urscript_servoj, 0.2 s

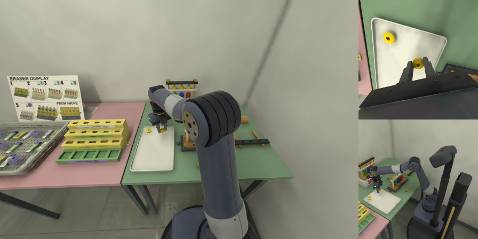R joints -27 33 68 0 78 -3, 504 231 58, 0 0 -100, 50 -86 0, 29. Torso joints 304. Base. Camera 26 151 539, 76 -3 -65, -3 -100 0
servoj([-0.4781, 0.5842, 1.1911, 0.0015, 1.3626, -0.0485])
rq_move(188)
set_torso([0.304])
set_base([0.000, 0.000, 0.0000])

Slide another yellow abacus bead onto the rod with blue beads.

servoj([-0.4095, 0.5275, 1.1717, 0.0003, 1.4410, -0.1159])
rq_move(197)
set_base([0.000, 0.000, 0.0002])
